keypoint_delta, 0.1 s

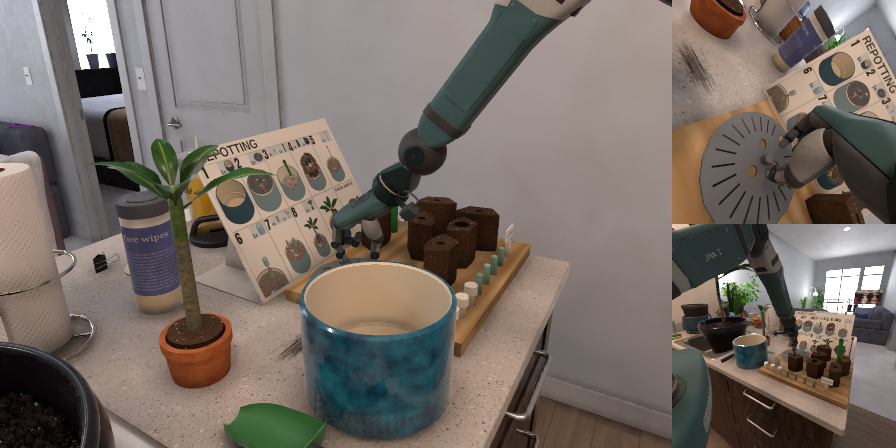R 28 380 808, 5 98 17, -96 0 28, 20, tips 15 22 124, 15 71 126, 6 44 75. Base. Camera 1358, -1 36 93, 100 3 0

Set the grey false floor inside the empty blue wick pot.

R500502500504501499495501501t500500500i500500500m500500500 B500500500
